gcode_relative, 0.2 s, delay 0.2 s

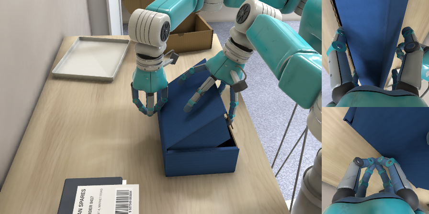R 577 -75 73, 2 -1 -100, 14 99 -1, 2, tips 0 -8 122, 7 0 122, 0 8 123, -7 0 124. L 457 -28 115, 42 -7 -91, 73 61 29, 126, tips 0 73 122, 74 0 122, 0 -73 122, -74 0 122. Base. Camera 698 552 573, -18 -77 -61, -97 23 0

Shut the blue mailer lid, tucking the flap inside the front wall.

T1 G91 G1 X0.0 Y0.0 Z0.0 A0.0 B0.0 C0.0 S0.0
T2 G91 G1 X0.6 Y-0.1 Z-0.1
T2 M100 (middle) 0.0 -1.0 -0.6
